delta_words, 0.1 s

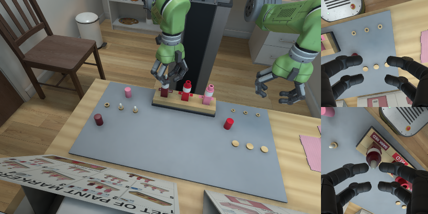R 51 448 518, 4 100 -8, 86 1 51, 15, tips 18 -16 131, 18 15 131, -18 13 130, -18 -13 129. L 377 412 416, 0 100 0, 89 0 -45, 37, tips 18 27 130, 18 -27 130, -18 -26 131, -18 26 130. Base. Camera 1326, 3 76 65, 100 -4 0

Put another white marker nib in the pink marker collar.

R up 18 open 5t500498500i500503500m500505501r500496501 L open 1t500500500i500500500m500500500r500501500 B500500500
